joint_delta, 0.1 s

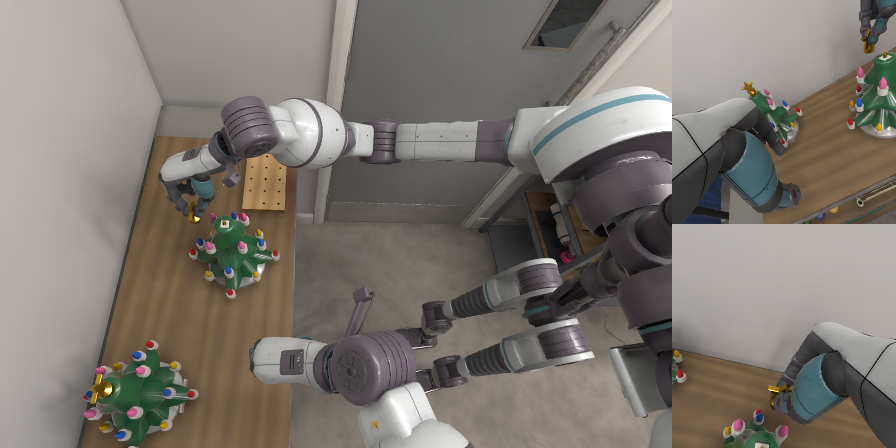R joints 57 31 -21 102 30 -91 46, 800 -243 269, 12 24 -96, 96 -29 5, 0, tips 21 44 153, 25 66 154, 9 56 78. L joints 110 49 -98 125 57 -72 80, 621 83 274, 0 -7 -100, -100 9 0, 30, tips 22 -23 153, 22 -93 155, 9 -54 93. Torso joints 539. Base. Camera 614 178 995, -14 -44 -88, -99 12 10

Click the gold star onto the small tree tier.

R499506510563514440524500t504514496i502486495m500500500 L500500500500500499500501t500501500i500500500m500500500
